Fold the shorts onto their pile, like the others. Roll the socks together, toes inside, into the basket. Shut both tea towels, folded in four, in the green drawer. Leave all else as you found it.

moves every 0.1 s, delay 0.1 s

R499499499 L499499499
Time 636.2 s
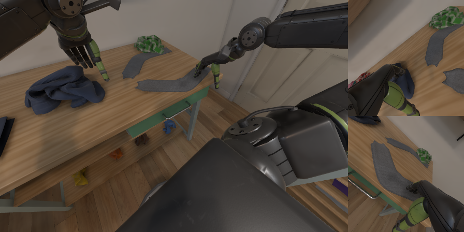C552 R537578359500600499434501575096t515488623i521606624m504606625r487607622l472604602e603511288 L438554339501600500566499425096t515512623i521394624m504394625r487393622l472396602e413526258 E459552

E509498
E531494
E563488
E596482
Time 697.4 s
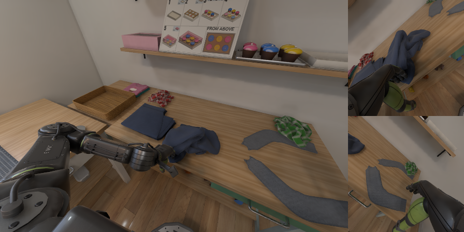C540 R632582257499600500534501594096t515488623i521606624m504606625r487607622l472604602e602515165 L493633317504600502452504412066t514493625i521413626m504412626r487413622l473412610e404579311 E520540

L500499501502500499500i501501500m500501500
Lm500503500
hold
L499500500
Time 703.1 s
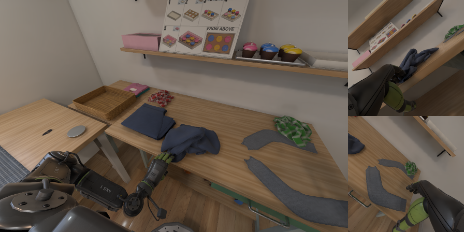C540 R632582257499600500534501594096t515488623i521606624m504606625r487607622l472604602e602515165 L494642319536570562465572439068t514494624i521411625m504411625r487412622l472410609e400598296 E520540

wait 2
Li500509500r500500499
hold
Lm500508500
hold
Li500509500
Lr500500501
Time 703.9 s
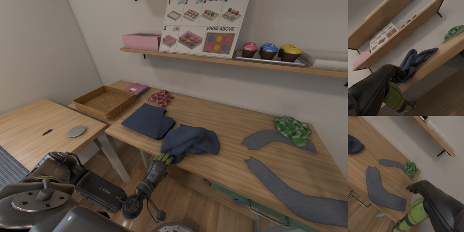C540 R632582257499600500534500594096t515488623i521606624m504606625r487607622l472604602e602515165 L494642318536570562465572440067t514494624i521412625m504412625r487412622l472410609e400598296 E520540

Li500509500m501508499
hold
hold
Li500509500
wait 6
Lm500508500
hold
hold
Li500509500
hold
hold
hold
Li499509500
hold
Lm500508499
hold
hold
hold
Li500509500
Lm500507499
hold
hold
L499498500
L498496499
L498494500497501501500
L498493501i501504501m501502500
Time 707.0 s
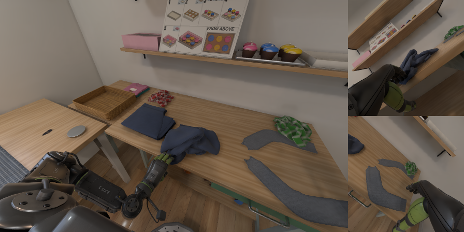C540 R632582257499600500534501594096t515488623i521606624m504606625r487607622l472604602e602515165 L494641318535571561465571439062t514494624i521417625m504417625r487412622l472410609e399597296 E520540

L501495507i501502501
L504498512i500499501m500497501
L505500515i500495500m500495501
L505501514i500494499m500495500
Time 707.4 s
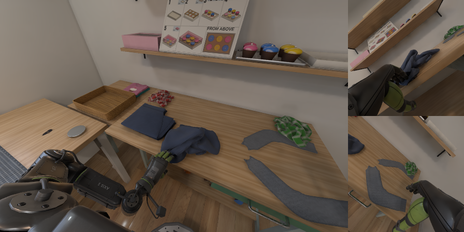C540 R632582257499600500534500594096t515488623i521606624m504606625r487607622l472604602e602515165 L495639321535572560464569438061t514494625i521419627m504417625r487412622l472410609e399595297 E520540

L503500509i500495499m500497500
hold
L499500501
Li500499500
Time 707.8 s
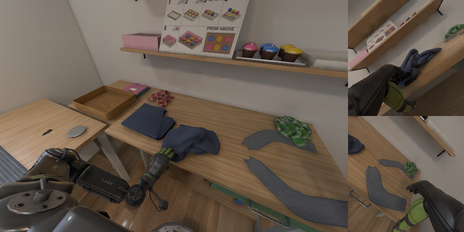C540 R632582257499600500534501594096t515488623i521606624m504606625r487607622l472604602e602515165 L496639324535572560464569438066t514494625i521413626m504413625r487412622l472410609e400595298 E520540

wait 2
L500503501
L500505501
L500506501501499500500
L500506502
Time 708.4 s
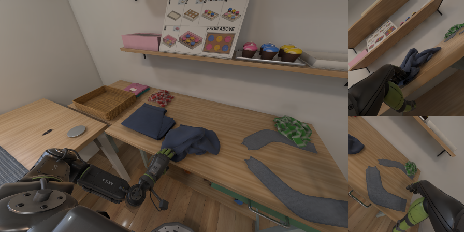C540 R632582257499600500534501594096t515488623i521606624m504606625r487607622l472604602e602515165 L496641325535572560464570438066t514494625i521413626m504413625r487412622l472410609e401596298 E520540

L501506502
L500506502500500500500m499500500
L499500501r500500499
hold
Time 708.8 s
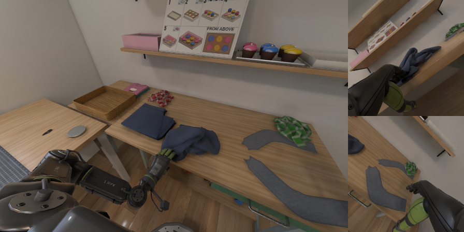C540 R632582257499600500534500594096t515488623i521606624m504606625r487607622l472604602e602515165 L496642325535570562465571439068t514494625i521411625m504411625r487411622l472410609e401597298 E520540

Li500503500m500502500
hold
Li499503500
Lm500502501
Lr500500501
L499502500i500503500
L499503500499500500500
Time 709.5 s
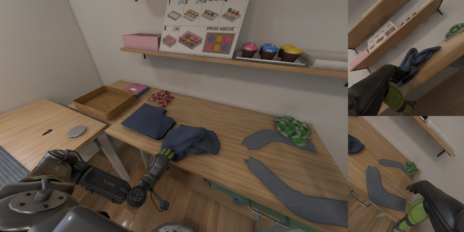C540 R632582257499600500534500594096t515488623i521606624m504606625r487607622l472604602e602515165 L496642325535571561464571439067t514494625i521412625m504412626r487411621l472410609e401597297 E520540

L499504500i500503500m500502500
L499504500498501500500
L499504498i500504500
L498503496m500503500r500501499
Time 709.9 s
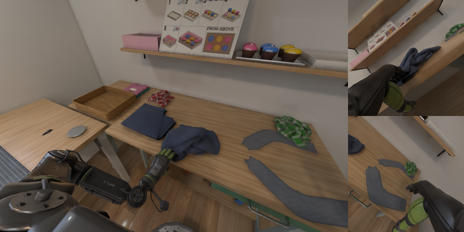C540 R632582257499600500534500594096t515488623i521606624m504606625r487607622l472604602e602515165 L496642325536571561465571439068t514494625i521411625m504411626r487411622l472410609e401597297 E520540

L498503495i500505501
L497503495i500506501m500504500
L497504494m500505500r501501500
L497504493i500507500
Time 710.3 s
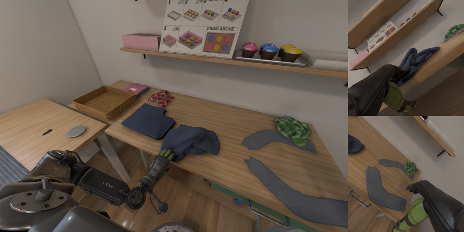C540 R632582257499600500534501594096t515488623i521606624m504606625r487607622l472604602e602515165 L496642323536571561465571439069t514494625i521410626m504410626r487412621l472410609e400597297 E520540

L497503493m500506499
L497504494499500501500i500508500
L497504494m500506499
L497504494r500500501
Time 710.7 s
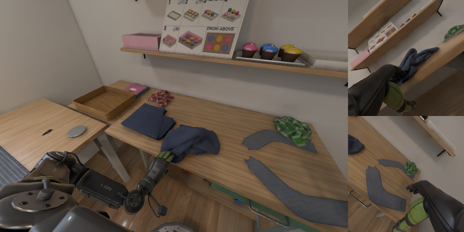C540 R632582257499600500534501594096t515488623i521606624m504606625r487607622l472604602e602515165 L495642321536570561465571439068t514494625i521411625m504411625r488412621l472410609e400598296 E520540

L497504494i500508500m500506500
L497504493
Li500509500m500507500
L498504497
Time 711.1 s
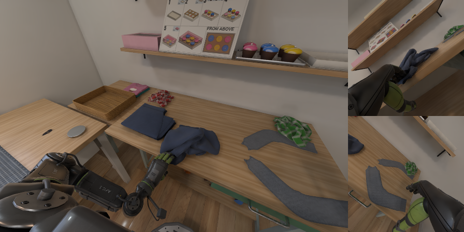C540 R632582257499600500534501594096t515488623i521606624m504606625r487607622l472604602e602515165 L494642319536570561465571439068t514494624i521411625m504411625r488412622l472410609e399598295 E520540

hold
Lr499500500
L498504499i501510500m500508500
hold
Lm500508499r500500499
Li500510500
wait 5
Li499510500
hold
hold
Lm500507500
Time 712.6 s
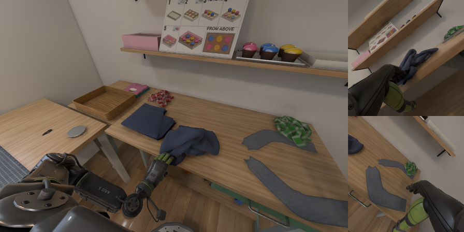C540 R632582257499600500534500594096t515488623i521606624m504606625r487607622l472604602e602515165 L494642319536570562465571439066t514494624i521413626m505413625r487412621l472410609e399598295 E520540

hold
hold
hold
hold
hold
Li500510500
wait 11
Lm501507500
Li500510501
Lm501507499
hold
Lm500506499
Li500510500
hold
Li500509499
hold
L498504498
L497504496
L497504495498500501500
L497504495m499505500
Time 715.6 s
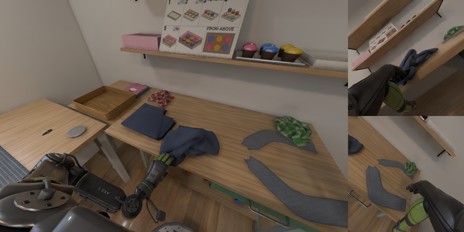C540 R632582257499600500534501594096t515488623i521606624m504606625r487607622l472604602e602515165 L494642318536570561465571439066t514494624i521413625m504413625r487412621l472410609e399598294 E520540

hold
hold
hold
L499501500500500500500t501498500i500507500m500504500r500503501l500502501
L499501499501500499500t501496500i500502500m500501500r500506501l500507501
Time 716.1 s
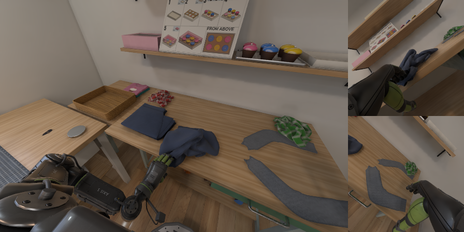C540 R632582257499600500534500594096t515488623i521606624m504606625r487607622l472604602e602515165 L494642317536570561465571439066t514494624i521413625m504413625r487412621l472410609e399598294 E520540

L499501499502500499500t500496500i500501500l500506500
L500500500502500499500t500496500i500499500m500499500r500505500
L501498500502500499500t500496500r500505500l500503499
L501497500503500498500t500496500i500501500r500505500l500505500
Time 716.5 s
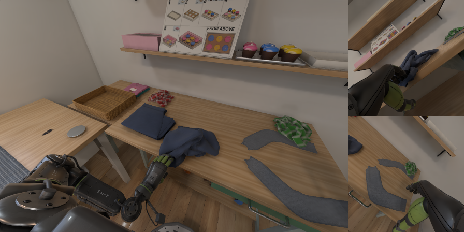C540 R632582257499600500534501594096t515488623i521606624m504606625r487607622l472604602e602515165 L494641317537568563466573441062t515490625i521413625m504413625r487417622l473416609e399599294 E520540

L501497501t500496500i500501500r501505500l500506500
L501497502t500496500r501505500l500506500
L501497503t500496500r500506500l500506500
L501497502t500496500r500506499l500506500
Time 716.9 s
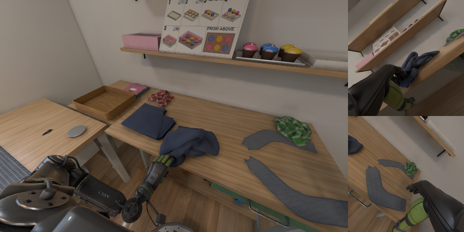C540 R632582257499600500534501594096t515488623i521606624m504606625r487607622l472604602e602515165 L494640317538566565467575443057t515485625i521414625m504413625r488423622l473423609e400600293 E520540

L501497502t500496500r500506499l500505500
L502497502t500496500r500506500l500505500
L502497502t500496500l500505500
L501497502t500496500r500505500l500505500
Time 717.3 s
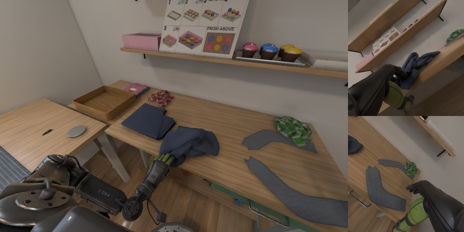C540 R632582257499600500534501594096t515488623i521606624m504606625r487607622l472604602e602515165 L495639318538566565467576443052t515480625i521414625m504413625r487431622l473431609e400599294 E520540

Lt500496500r500506500l500505500
Lt500496500r500506500l500505500
Lt500496500r500506500l500504500
Lt500496500r500506500l500504500
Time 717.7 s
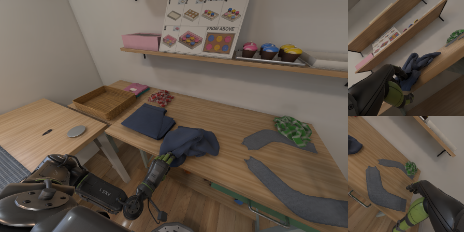C540 R632582257499600500534501594096t515488623i521606624m504606625r487607622l472604602e602515165 L496638318538566565467576443047t515476625i521414625m504413625r487436622l473437609e400599294 E520540

Lt499496500r500506499l500504500
Lt499496500r500507499l500504500
Lt500496500r500507499l500504500
Lt500496500r500505500l500504500
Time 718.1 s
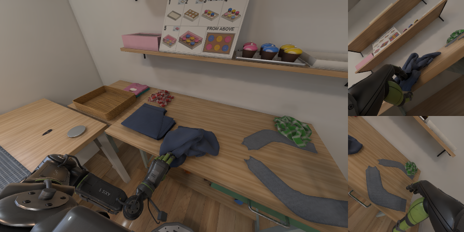C540 R632582257499600500534501594096t515488623i521606624m504606625r487607622l472604602e602515165 L496639318538566565467576443042t515470625i521414625m504413625r487444622l473443609e400599294 E520540

Lt500496500r501505500l500505500
Lt500496500r500505500l500505500
Lt500495500r500505500l500505500
Lt500495500
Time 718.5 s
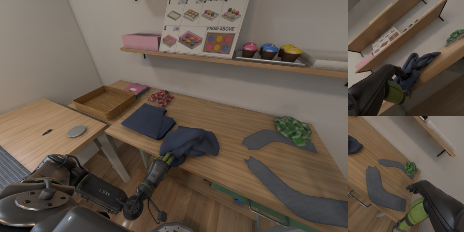C540 R632582257499600500534501594096t515488623i521606624m504606625r487607622l472604602e602515165 L496639318538566565467575443037t515466625i521414625m504413625r487451622l473449609e400599294 E520540

Lt500495500
Lt500495499
Lt500495499
Lt500494500
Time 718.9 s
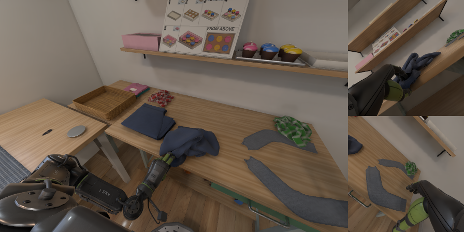C540 R632582257499600500534501594096t515488623i521606624m504606625r487607622l472604602e602515165 L496639318538566565467575443032t515460625i521414625m504413625r487453622l473451609e400599294 E520540

Lt500496500
Lt500496500
hold
hold
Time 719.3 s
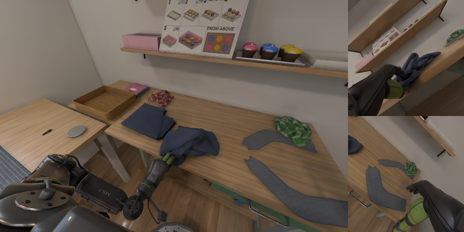C540 R632582257499600500534501594096t515488623i521606624m504606625r487607622l472604602e602515165 L496639318538566565467575443027t515455625i521414625m504413625r487453622l473451609e400599294 E520540

Lt500498498i500504500m500502500r499475501l497482502
Lt501486493i500511500m500505500r500467500l500467500
Lt499500500i500506500r500489501l498484501
Li500505500m500505500r501509499l502513498
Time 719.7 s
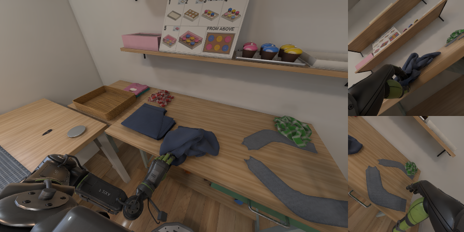C540 R632582257499600500534501594096t515488623i521606624m504606625r487607622l472604602e602515165 L496639318538566565467575443018t516449622i521419625m504415625r486432623l470433611e400599294 E520540

Li500505500m500505500r501508499l502499499
Lm500505500r501509498l503499498
Li500505500m500505500r500507499l501507499
Lt501499500i500505500m500505500r500506500l500506499
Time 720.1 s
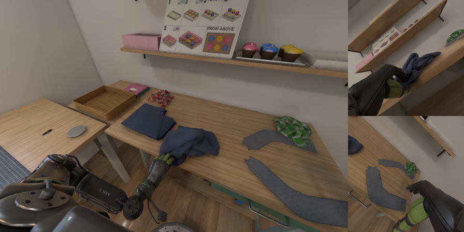C540 R632582257499600500534501594096t515488623i521606624m504606625r487607622l472604602e602515165 L496639318538566565467576443015t514454624i521425625m504421625r487439622l472431610e400599294 E520540

Li500505500m500505500r500505500l500506500
Li500505500m500505500r500505500l501506500
Lt500501500i500506500m500505500r500505500l500505500
Lt500503500i500506500m500505500r500505500l500506500
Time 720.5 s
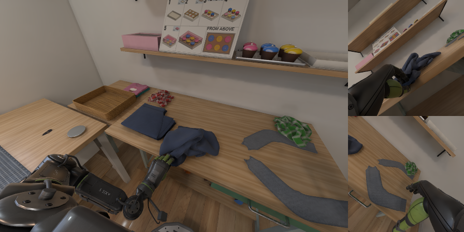C540 R632582257499600500534501594096t515488623i521606624m504606625r487607622l472604602e602515165 L496639318538566565467576443010t515453624i521429626m504427625r487447622l472441610e400599294 E520540

Lt500503500i500507500m500505500r500505500l500506500
Lt500502500i500508499m500506500r500503500l500506500
Lt500502500m500506500
Li500504499m500507499
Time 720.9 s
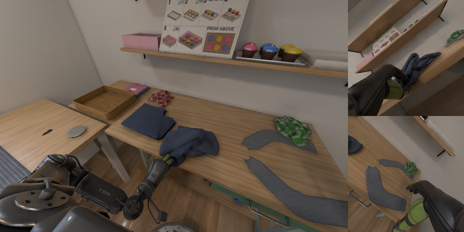C540 R632582257499600500534501594096t515488623i521606624m504606625r487607622l472604602e602515165 L496638318538565565467576444010t515457625i521433627m504432626r487453622l472449610e400599294 E520540

L500500500m500507499l500501500
L500499501500500500500m500505499
L500498501501500500500t501486495i499510497m500505497r500489500l500490500
Lt503474488i499516495m501508496
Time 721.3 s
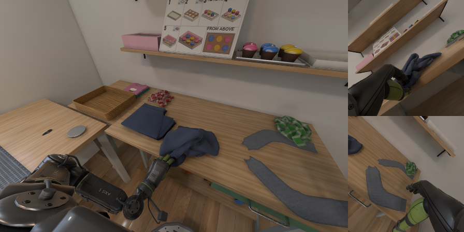C540 R632582257499600500534501594096t515488623i521606624m504606625r487607622l472604602e602515165 L496638318538565566467576444010t515459625i521434626m504435627r487453622l472451610e400599294 E520540

L500499500t504468483i499519493m501510496r500492500
hold
Lm500510496
hold
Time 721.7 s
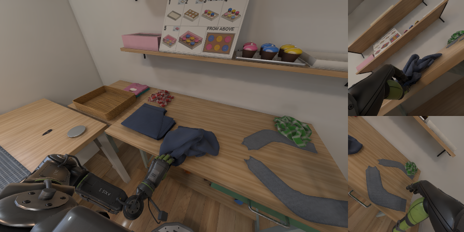C540 R632582257499600500534501594096t515488623i521606624m504606625r487607622l472604602e602515165 L496637319538564566467577445001t515453623i521436626m504436625r487443622l472441610e400599294 E520540

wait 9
L499496501
L499490502
L500487502t504473485
L500486503
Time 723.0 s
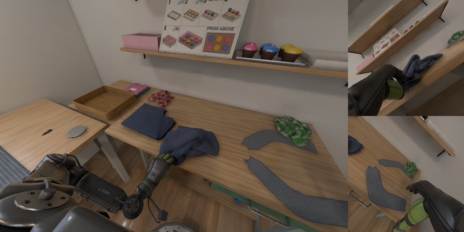C540 R632582257499600500534501594096t515488623i521606624m504606625r487607622l472604602e602515165 L496635319538565566467576444001t515452623i521436625m504437625r487443622l472441610e400598294 E520540

L501484507498500500500
L502483512497500501500
L503482513496500502500e500488510
L503482513496500502500e501487511
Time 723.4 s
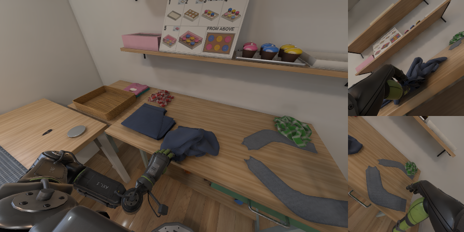C540 R632582257499600500534501594096t515488623i521606624m504606625r487607622l472604602e602515165 L497628322537567564466574442001t515452623i521436626m504437625r487443622l472441610e399594297 E520540

L503482513496500502500
L503483513497500502500
L503482513497500502500
L503482513496500502500
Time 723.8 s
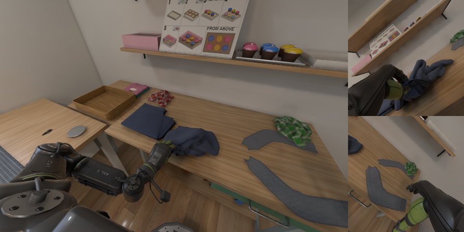C540 R632582257499600500534501594096t515488623i521606624m504606625r487607622l472604602e602515165 L498621327535571561464570438001t515452623i521436626m504437625r487443622l472441610e399590300 E520540

L503482513496500502500
L503482513497500503500
L503482512497500502500
L503482512496500502500
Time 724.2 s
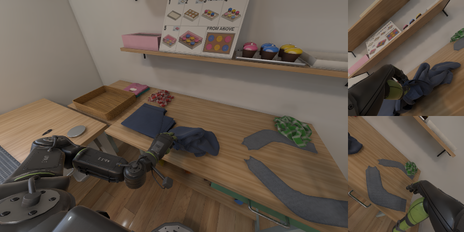C540 R632582257499600500534501594096t515488623i521606624m504606625r487607622l472604602e602515165 L500614332533576557462565435001t515452623i521436625m504437625r487443622l472441610e399585304 E520540

L503482513496500502500
L503482513497500502500
L503483513497500502500
L503484512496500502500e504486509
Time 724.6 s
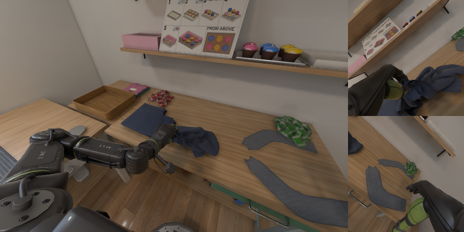C540 R632582257499600500534501594096t515488623i521606624m504606625r487607622l472604602e602515165 L501607338530580552460560431001t515452623i521436625m504437625r487443622l472441610e400580307 E520540

L501489507e503489506
hold
hold
hold
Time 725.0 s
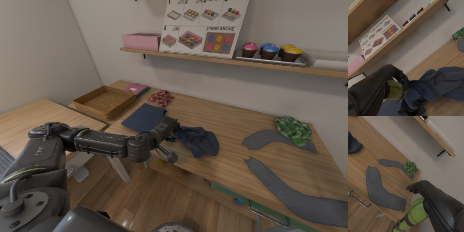C540 R632582257499600500534501594096t515488623i521606624m504606625r487607622l472604602e602515165 L502603341529582549459557429001t515452623i521436625m504437625r487443622l472441610e401576309 E520540

hold
L500499500
hold
hold
L499499500
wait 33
L502487502499501501500
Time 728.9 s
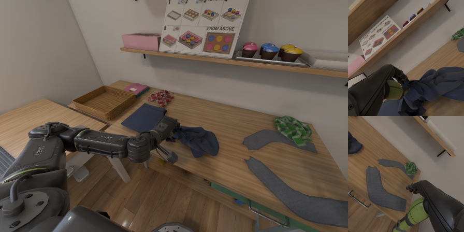C540 R632582257499600500534501594096t515488623i521606624m504606625r487607622l472604602e602515165 L502603341529582549459557429001t515452623i521436625m504437625r487443622l472441610e401576309 E520540

L506474504498501502500
L508469504498501502500
L508470505497502501500
L507470505497502501500
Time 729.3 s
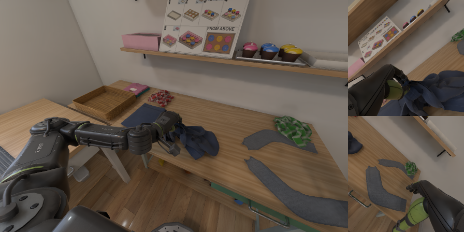C540 R632582257499600500534501594096t515488623i521606624m504606625r487607622l472604602e602515165 L505593342528584547456554428001t515452623i521436625m504437625r487443622l472441610e405571314 E520540

L507469505498501502500e510482511
L507469504498501502500e511480511
L507469504498502501500
L507470505498502501500
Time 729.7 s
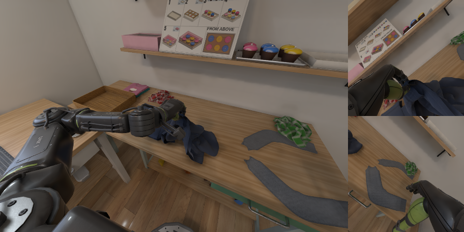C540 R632582257499600500534501594096t515488623i521606624m504606625r487607622l472604602e602515165 L508582344527586543454551427001t515452623i521436625m504437625r487443622l472441610e408565317 E520540

L507469505498501501500
L507470504498501501500
L507470504498501502500
L507470505498502502500
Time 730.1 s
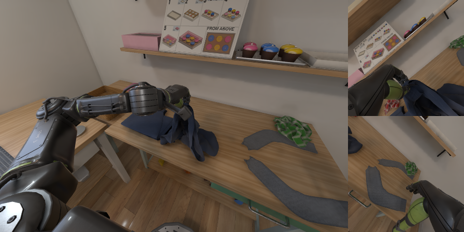C540 R632582257499600500534501594096t515488623i521606624m504606625r487607622l472604602e602515165 L512568346526588539451547427001t515452623i521436625m504438625r487443622l472441610e415557321 E520540

L507469505498502501500e510482505
L506469504498501501500e511479504
L506469503498501501500e514480504
L505468502499501501500
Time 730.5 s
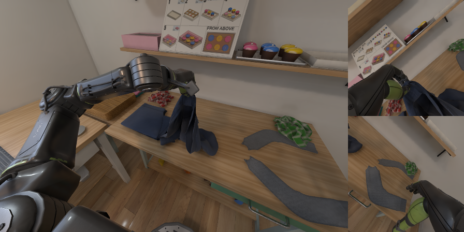C540 R632582257499600500534501594096t515488623i521606624m504606625r487607622l472604602e602515164 L515556348525590536448544426000t515452623i521436625m504438625r487443622l472441610e418550323 E520540

L505466501500502500500
L504466499
L503465499500502500500
L503466499500502500500
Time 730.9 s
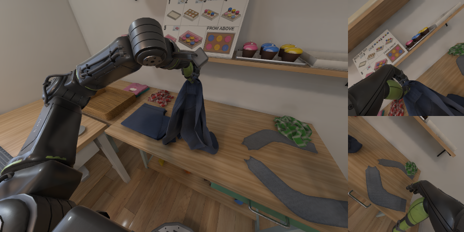C540 R632582257499600500534501594096t515488623i521606624m504606625r487607622l472604602e602515165 L518543349525591534447542427000t515453623i521436625m504438625r487443622l472441610e424543324 E520540

L503466499
L504466499500501499500
L504465499500502499500
L503466498501502500500
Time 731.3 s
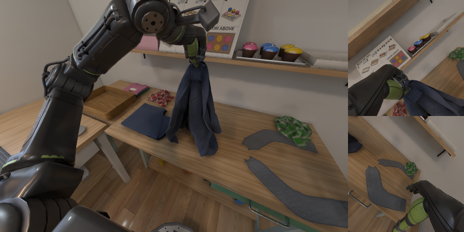C540 R632582257499600500534501594096t515488623i521606624m504606625r487607622l472604602e602515165 L520528349526591533445542428000t515453623i521436625m504438625r487443622l472441610e429536324 E520540

L503465498501502500500e511479496
L503465499e512478495
L503466499500501500500
L503466499500502500500
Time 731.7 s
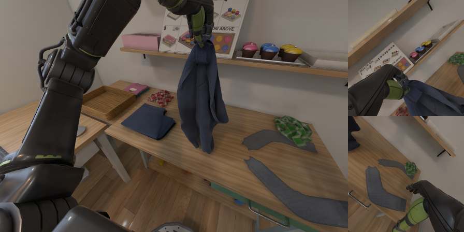C540 R632582257499600500534501594096t515488623i521606624m504606625r487607622l472604602e602515165 L522514349526591533443542430000t515453623i521436625m504438625r487443622l472441610e435527323 E520540

L503468498
L501480499
L499492499
hold
